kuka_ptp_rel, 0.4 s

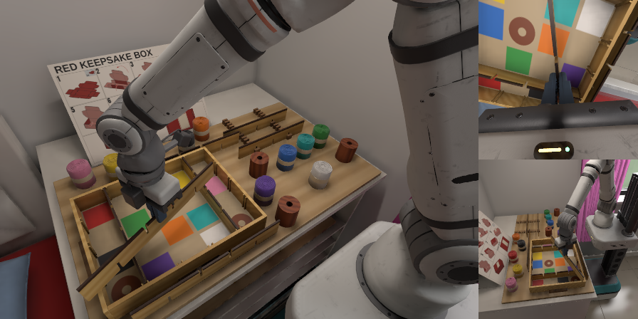R joints -44 25 110 -2 46 113, 414 335 141, 0 -3 -100, -93 -38 1, 3. Torso joints 520. Base. Camera 75 399 593, 58 -44 -68, -57 -82 5

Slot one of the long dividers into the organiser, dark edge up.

PTP_REL {A1 1.61, A2 -2.19, A3 4.75, A4 -0.04, A5 -2.11, A6 13.55}
GRIP(0.0)
